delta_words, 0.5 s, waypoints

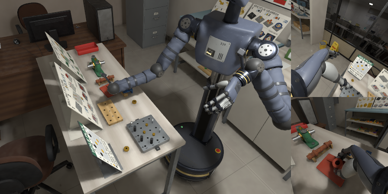R -213 958 1120, -51 77 39, 60 0 80, 31, tips 15 23 124, 24 68 125, 6 69 125, -10 40 59, -22 40 54. L 260 558 612, -82 56 13, 16 1 99, 96, tips 15 12 123, 21 -106 124, 4 -106 125, -13 -107 122, -28 -104 102. Camera 995, 2 68 73, 100 -3 0

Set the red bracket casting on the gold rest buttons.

R right 16 up 56 near 26 ccw 13 close 14t504535487i497481494m500484494r500501497l500502497 L right 1
